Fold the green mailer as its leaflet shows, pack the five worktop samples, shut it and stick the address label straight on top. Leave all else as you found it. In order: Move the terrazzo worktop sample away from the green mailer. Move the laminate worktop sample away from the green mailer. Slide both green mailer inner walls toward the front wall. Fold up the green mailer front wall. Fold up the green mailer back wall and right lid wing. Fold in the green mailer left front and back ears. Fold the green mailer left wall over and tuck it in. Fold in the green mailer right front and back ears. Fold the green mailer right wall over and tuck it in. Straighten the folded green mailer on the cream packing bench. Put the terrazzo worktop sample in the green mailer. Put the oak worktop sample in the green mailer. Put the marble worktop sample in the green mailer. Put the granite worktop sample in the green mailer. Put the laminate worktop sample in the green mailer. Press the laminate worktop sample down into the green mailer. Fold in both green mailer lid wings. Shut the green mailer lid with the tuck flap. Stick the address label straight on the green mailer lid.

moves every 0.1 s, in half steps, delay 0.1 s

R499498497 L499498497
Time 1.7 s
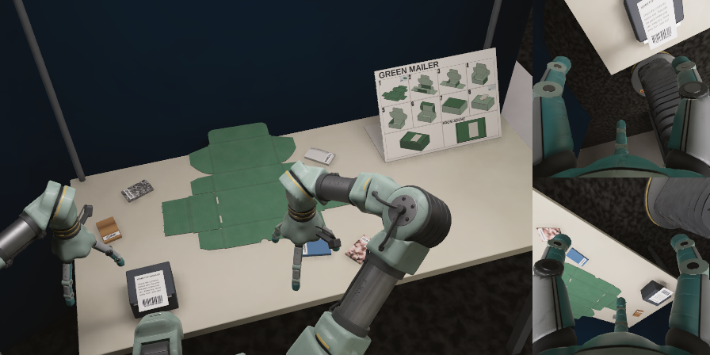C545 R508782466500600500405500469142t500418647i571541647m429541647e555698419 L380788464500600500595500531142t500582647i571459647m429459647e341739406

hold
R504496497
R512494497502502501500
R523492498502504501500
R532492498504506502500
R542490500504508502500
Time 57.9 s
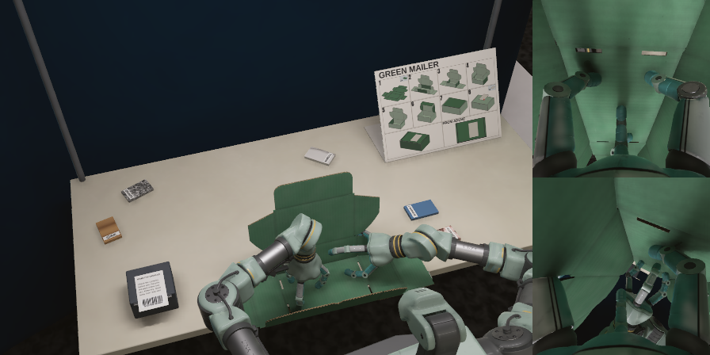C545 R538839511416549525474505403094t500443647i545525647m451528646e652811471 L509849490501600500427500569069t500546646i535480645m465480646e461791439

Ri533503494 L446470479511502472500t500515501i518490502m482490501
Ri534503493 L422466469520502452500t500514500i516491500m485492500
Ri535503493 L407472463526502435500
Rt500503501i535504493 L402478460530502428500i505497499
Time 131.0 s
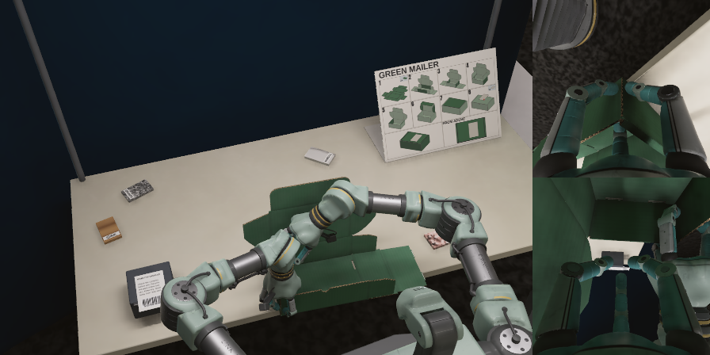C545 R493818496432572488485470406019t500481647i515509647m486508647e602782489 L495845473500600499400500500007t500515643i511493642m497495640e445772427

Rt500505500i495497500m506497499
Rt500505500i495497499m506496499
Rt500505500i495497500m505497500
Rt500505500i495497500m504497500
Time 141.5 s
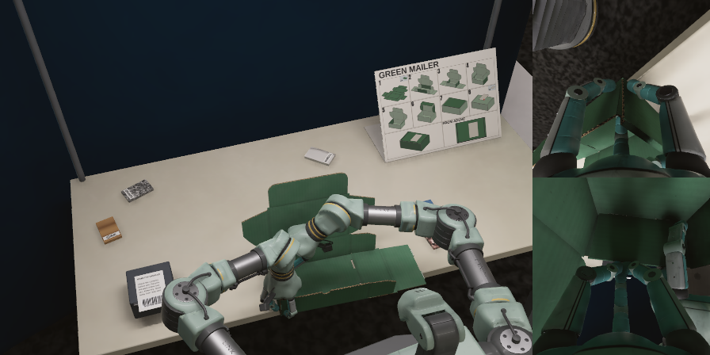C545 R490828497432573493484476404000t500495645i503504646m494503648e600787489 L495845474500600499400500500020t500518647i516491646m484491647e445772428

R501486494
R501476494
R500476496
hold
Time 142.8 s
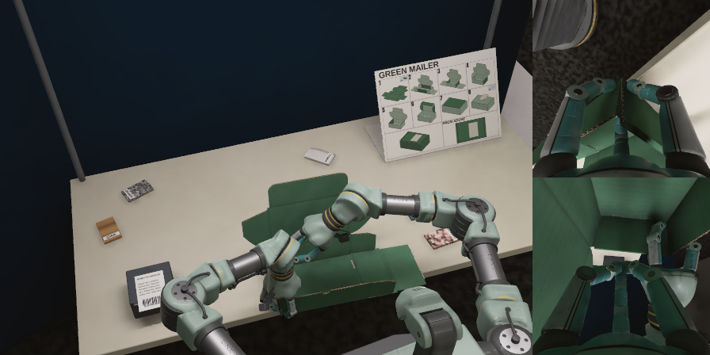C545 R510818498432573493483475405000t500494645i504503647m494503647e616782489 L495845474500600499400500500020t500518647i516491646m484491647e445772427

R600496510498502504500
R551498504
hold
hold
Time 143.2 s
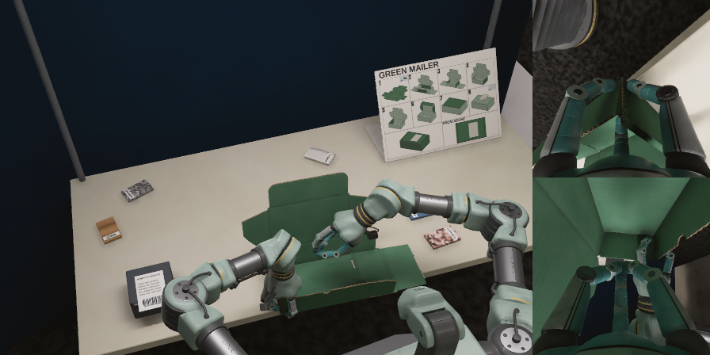C545 R520818499431572493483474405000t500494645i504503647m494503647e629783487 L495845474499600499400499500020t500518647i516491646m484491647e445772427

hold
hold
R551496504t500518488i473484476m528484475 Lt500508500i507496500m493496500
R600498512498502504500t500490500i501499496m501500495e588500473 Lt500517500i514492500m486491500
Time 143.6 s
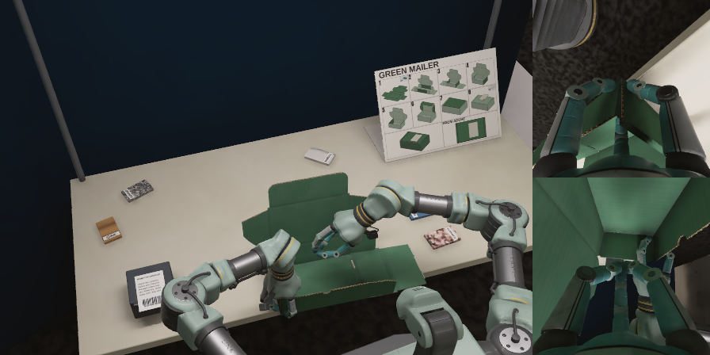C545 R521818500431572493483474405000t500494645i504503647m494503647e630783487 L495845474500600499400500500023t500520647i517491646m483491647e445772427

R636500520499502506500t500461504i537521502m464521502 Lt500517500i515491500m485491500
R644504524498502508500t500449502i550529500m451530500 L503492499
R640510527498502508500 L501470498
R636516531498502508500t500474497 L500446500
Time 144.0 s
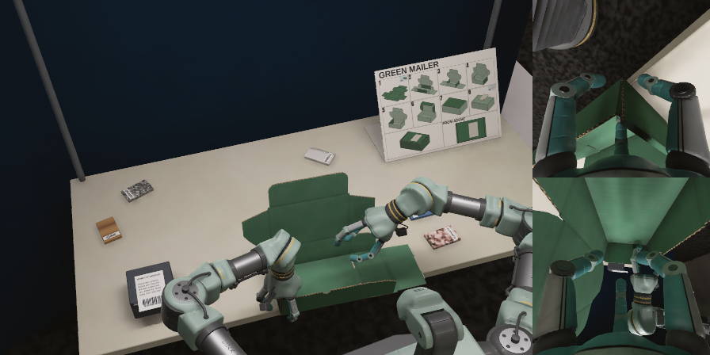C545 R545819504428569493482473405088t500448649i545526649m455526649e651785478 L495844474499600499400499500056t500536647i531482646m469482647e445772427

R630520533498500508500 L500420500
R627522536498500508500 L502408505500504500500
R605536545499500506500 L505412513497516501500
R575552556500502504500 L508428526497532501500
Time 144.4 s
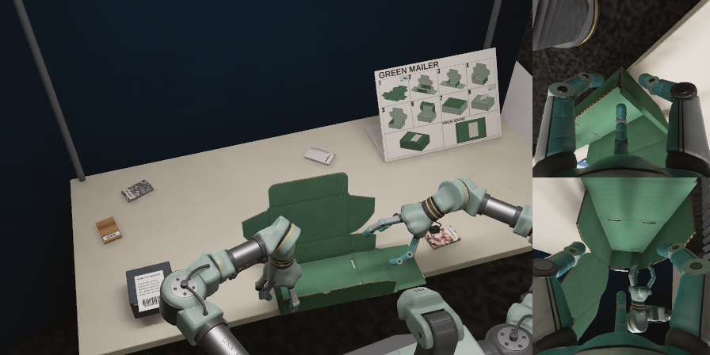C545 R567823510425565493483471406110t500437646i554531646m445531647e665787469 L496830475499600499400499503057t500536647i532482646m468482647e446763427

R535560557 L511452538495546502500
R505556549499500502500 L510476545496554500500
R493536530 L513492546496560500500
L516504545496560498500
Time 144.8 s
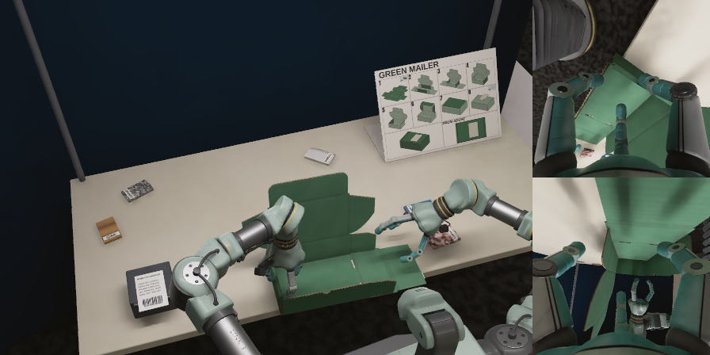C545 R571833519423564493484470406110t500437646i554531646m445532647e662792470 L498824482498600496405500532057t500536647i532482646m468482647e453757431

L519512544498562499500
L521518543499560497500
L521520541501556498500
L517518535501546498500
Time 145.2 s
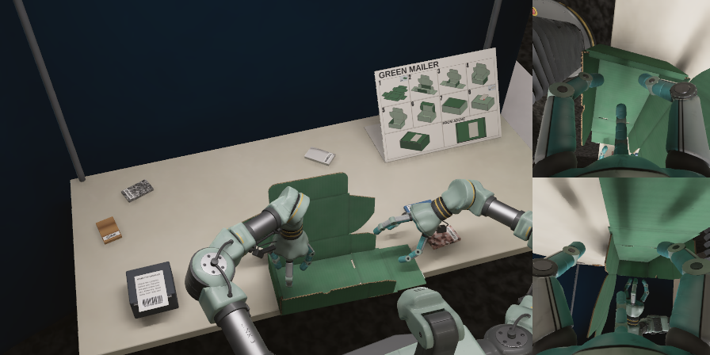C545 R571834520423564493484470406110t500437646i554531646m445532647e662792470 L502828491498600495425501566057t500536647i532482646m468482647e461759437

L510510520501530498500
L505502509500516500500
L500498500
hold
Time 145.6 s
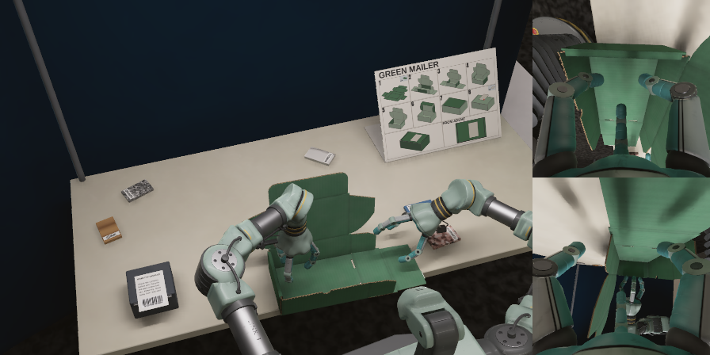C545 R571834520424564493484470406110t500437646i554531646m445532647e662792470 L503829493497600495432502573057t500536647i532482646m468482647e464760439

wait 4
R496496498 L498496495
hold
hold
hold
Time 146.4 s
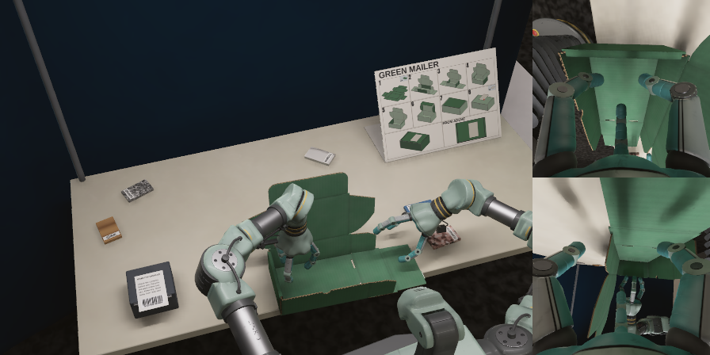C545 R570834520424564493484470406110t500437646i554531646m445532647e662792470 L503829493497600495432501573057t500536647i532482646m468482647e464759438

L502522496504500497500
L502550496
L503578495506502496500
L502586496506502496500
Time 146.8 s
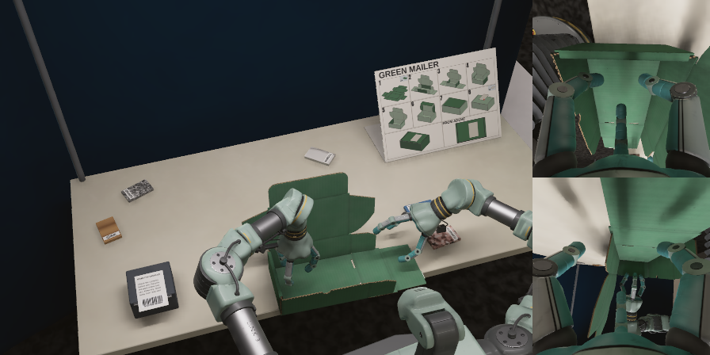C545 R570834520423564493484470406110t500437646i554531646m445532647e662792470 L503836493498600497432501573057t500536647i532482646m468482647e462764439

L502580496506502496500
R495500496 L502564496
R482518491 L502548496504500497500
R460538486 L499536497
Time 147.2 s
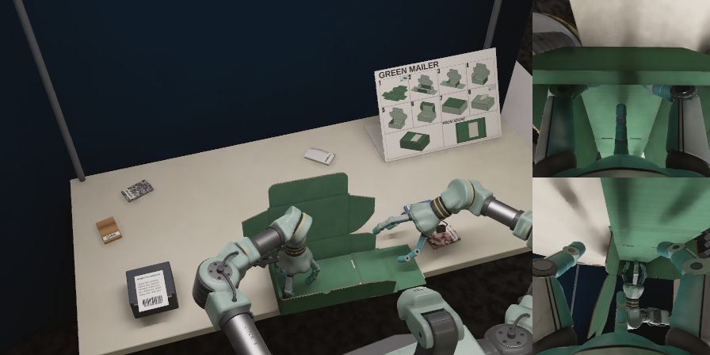C545 R570835520423564493484470406110t500437646i554531646m445532647e661793471 L504848493500600500433500574057t500536647i532482646m468482647e461773439

R435540478 L499522497
R421528471
R438514464 Li499500501
R465506457
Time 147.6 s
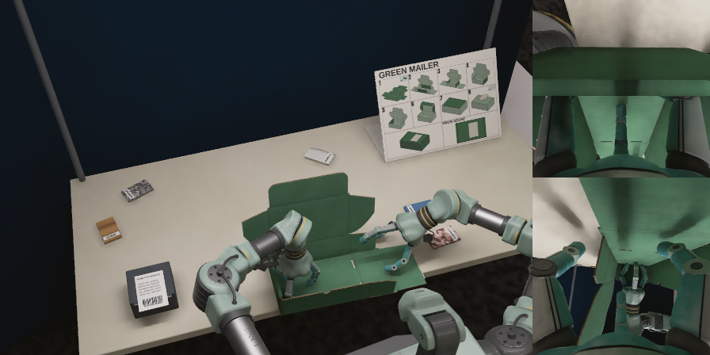C545 R558840515424564493484470406110t500437646i555531646m445532647e656796473 L504849493501600501433500574057t500536646i532482646m469482646e461774439

R486500449
R493498446
R475498441 Li498501502
R455498441
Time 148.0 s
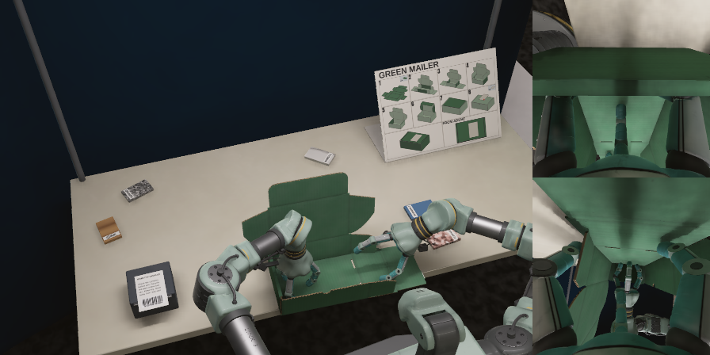C545 R556841507424564494483471406111t500435646i555531646m445532647e659796471 L504849493501600501433500574057t500536646i532482646m469482646e461774439

R430498447
R415496460t500502501
R406496478
R409498490t500502501
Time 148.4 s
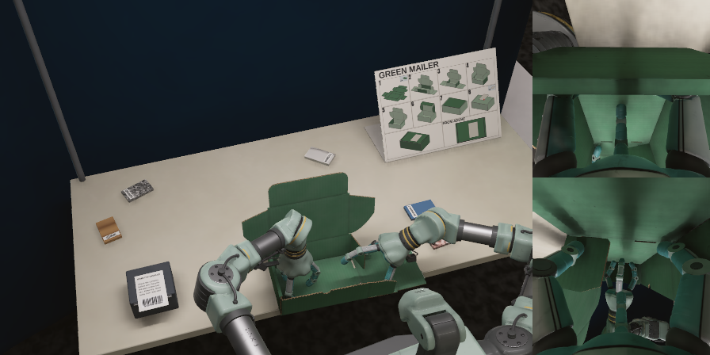C545 R544841500424564493483470406111t500435647i555531646m445532647e652798475 L504849493500600500433500574057t500536647i532482646m469482646e461773439

R451498505 Lm499500501
R506498516t500502500
R568498524
R609498527
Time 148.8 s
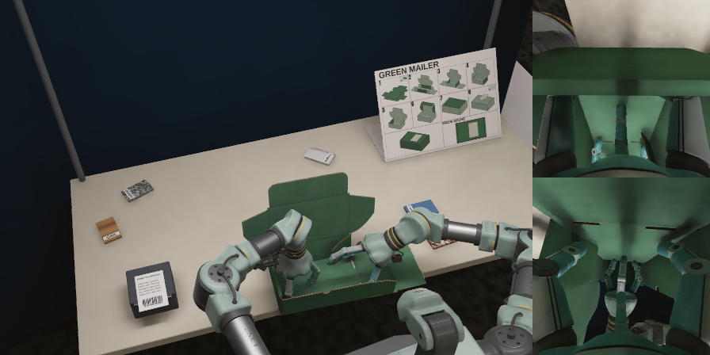C545 R541841502424564493483470406109t500439647i555531646m445532647e650798477 L504849493501600500433501574057t500536647i532482646m469482647e461773439

R629498528t500498500
R630498520 Li498500502
R610498483
R583498442
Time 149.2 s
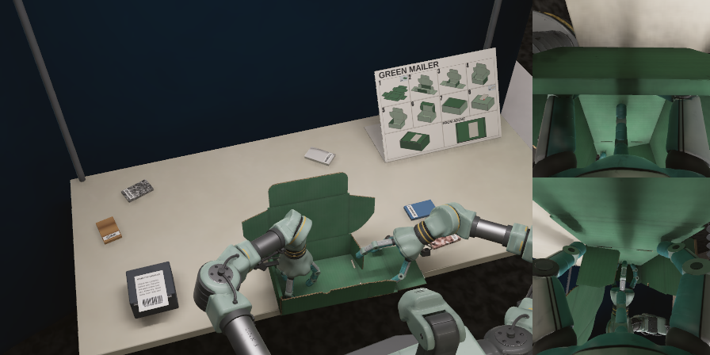C545 R563841505423564493483470406110t500437647i555531646m445532647e665796467 L504849493501600500433501574057t500537647i532482647m469482647e461773439

R545498410 Lt500499501
R511498406e541480464
R475498435e504492497 Lt500499500
R452498475
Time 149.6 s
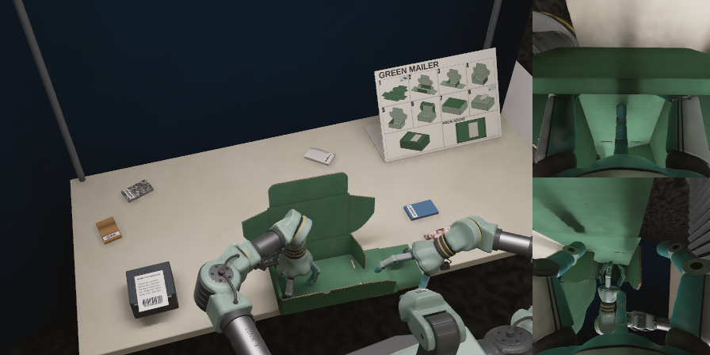C545 R566841490424564493483471406110t500437647i555531646m445532647e673793460 L504849493500600500433500574056t500536647i531482647m468482647e461773439

R453498511 Li498500501
R465498532
R475498543
R474498550
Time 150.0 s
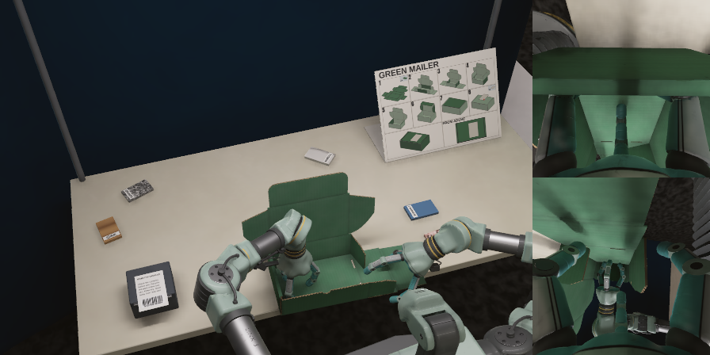C545 R561841494424564493484470406110t500437647i555531646m445532647e667795465 L504849493501600499432501574056t500536647i531482647m468482647e461773439

R461498554
R448496553
R430496540
R415498520 Li498499501
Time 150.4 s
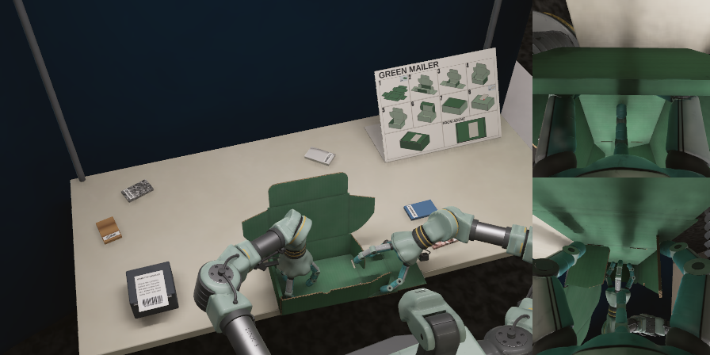C545 R553841503424564493484470406112t500437647i557533646m445532647e658797472 L504849493501600500432501574056t500536647i531482647m468482647e461773439

R407498496i497499501 Lt500501500m500499500
R406498480
R415498469i496500501
R423498466 Li498499501
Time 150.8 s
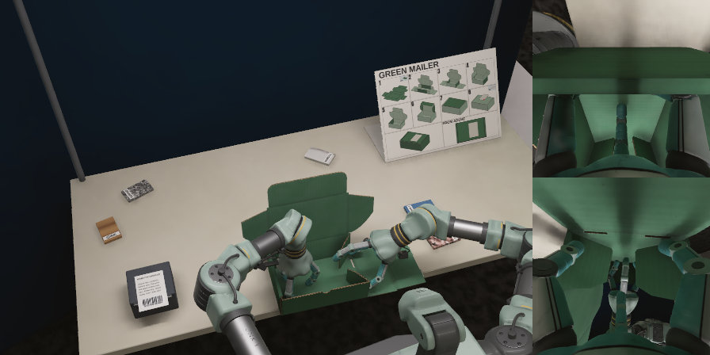C545 R539841502424564493484470406111t500437647i556530647m445532647e648798478 L504849493500600500432501574056t500536647i531482647m468483646e461773439

R450498474i497502501
Rt500500499i498503500
R492500494t500499499i499503500 Lt500501500
R497500496
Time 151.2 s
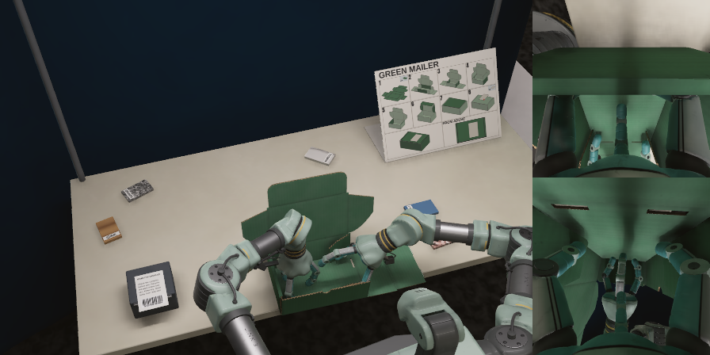C545 R532841499424564493484471406108t500437646i553530647m445532647e644799480 L504849493500600500432501574056t500536647i531482646m468482646e461773439

Ri501503500
Ri502504499
hold
Ri502504499 Lm500498500
Ri503504499 Lm500498501
